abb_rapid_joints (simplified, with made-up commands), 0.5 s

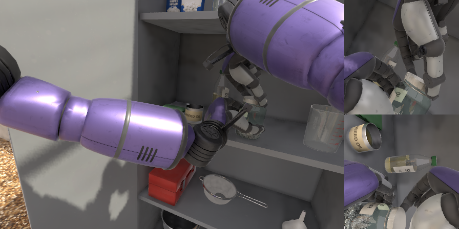R joints 43 9 -39 84 -5 -75 -8, 963 -212 154, 34 -55 -76, 85 53 0, 47, tips 26 31 217, 25 130 219, 11 78 111, -17 73 99, -38 72 89. L joints 37 -14 -58 41 98 45 -1, 955 -214 73, 74 -63 -25, -68 -67 -31, 92, tips 26 -25 217, 36 -147 220, 7 -139 220, -22 -137 213, -48 -141 191. Torso joints 704. Camera 217 -215 292, 87 39 -31, 42 -90 6
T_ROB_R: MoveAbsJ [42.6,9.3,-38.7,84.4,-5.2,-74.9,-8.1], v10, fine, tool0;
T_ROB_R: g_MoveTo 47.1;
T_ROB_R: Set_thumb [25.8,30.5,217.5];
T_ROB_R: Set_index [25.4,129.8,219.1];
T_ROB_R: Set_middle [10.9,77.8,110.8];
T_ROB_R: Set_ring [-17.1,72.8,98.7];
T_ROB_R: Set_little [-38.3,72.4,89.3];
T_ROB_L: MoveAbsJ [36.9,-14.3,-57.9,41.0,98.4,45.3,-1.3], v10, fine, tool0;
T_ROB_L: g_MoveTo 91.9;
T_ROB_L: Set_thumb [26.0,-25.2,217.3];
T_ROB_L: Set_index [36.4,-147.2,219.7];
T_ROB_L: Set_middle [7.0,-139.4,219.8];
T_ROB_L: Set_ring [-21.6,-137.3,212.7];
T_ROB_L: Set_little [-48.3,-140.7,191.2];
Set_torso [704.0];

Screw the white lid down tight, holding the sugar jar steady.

T_ROB_R: MoveAbsJ [46.1,1.1,-39.1,73.5,-19.6,-83.9,5.4], v100, fine, tool0;
T_ROB_R: g_MoveTo 32.7;
T_ROB_R: Set_thumb [28.7,62.5,211.4];
T_ROB_R: Set_index [29.3,99.0,212.3];
T_ROB_R: Set_middle [11.0,79.2,109.3];
T_ROB_R: Set_ring [-18.1,75.2,98.2];
T_ROB_R: Set_little [-38.2,73.2,88.7];
T_ROB_L: MoveAbsJ [36.9,-14.4,-58.0,40.9,98.2,45.6,-1.0], v10, fine, tool0;
T_ROB_L: g_MoveTo 77.1;
T_ROB_L: Set_thumb [27.4,-51.5,213.5];
T_ROB_L: Set_index [36.7,-131.9,218.3];
T_ROB_L: Set_middle [6.8,-128.7,217.2];
T_ROB_L: Set_ring [-21.6,-137.1,212.7];
T_ROB_L: Set_little [-48.3,-141.0,191.2];
